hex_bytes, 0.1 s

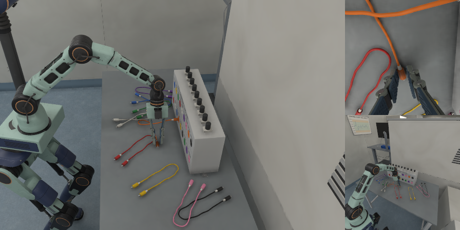R -16 1083 1112, 5 95 -30, 99 0 16, 20. Base. Camera 1972, 3 64 77, 100 -5 0

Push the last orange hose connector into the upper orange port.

8057FD815800800800DA2800800800
